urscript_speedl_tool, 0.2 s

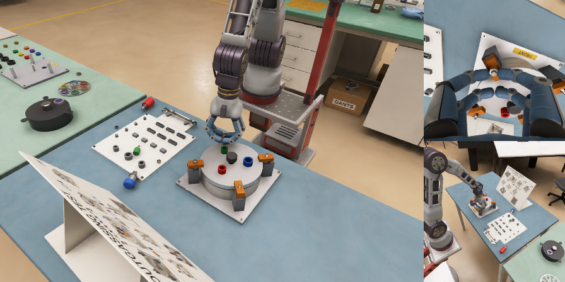R 50 575 691, -4 99 -13, 96 0 -27, 11, tips 18 -15 131, 18 12 131, -18 8 131, -18 -8 131. Base. Camera 665, 2 64 77, 100 -2 0

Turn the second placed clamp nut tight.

speedl(in_tool([0.007, 0.037, 0.000, -0.25, 0.01, -1.80]), a=5)
rq_move(243)
set_thumb([0.000, 0.018, -0.007])
set_index([0.000, -0.027, -0.006])
set_middle([0.000, -0.002, -0.010])
set_ring([0.000, 0.002, -0.010])
set_base([0.000, 0.000, 0.00])
